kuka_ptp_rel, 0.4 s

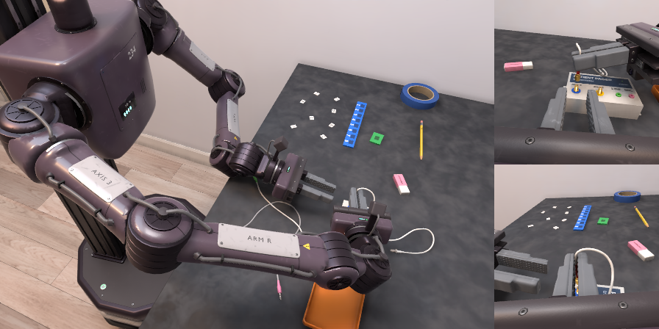R joints 80 26 -100 43 -14 73 -118, 668 -59 84, -6 98 -21, 100 6 0, 3. L joints 42 14 -81 95 58 -50 -157, 609 -48 59, 97 -12 -19, -12 -99 0, 24. Torso joints 554. Camera 546 -589 706, -16 66 -73, 97 23 0

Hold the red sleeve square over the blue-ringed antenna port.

R: GRIP(1.3)
